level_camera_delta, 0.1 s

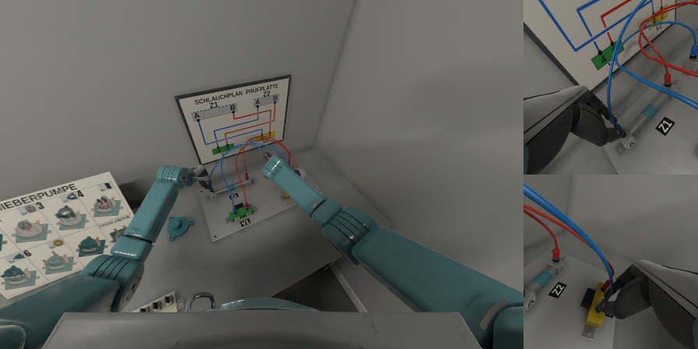R 130 592 466, -6 97 24, 97 0 23, 1, tips 15 35 125, 16 58 126, 6 44 74. L -225 589 459, 24 97 4, 17 0 -98, 2, tips 15 -34 124, 16 -58 126, 6 -43 74. Base. Head 0 49. Camera 688, 0 75 66, 100 0 0

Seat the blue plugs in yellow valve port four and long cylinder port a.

R500500500500500500499t500505500i500498500m500500500 L500500500500500500498t500497500i501506500m500500500 B500500500 E500500
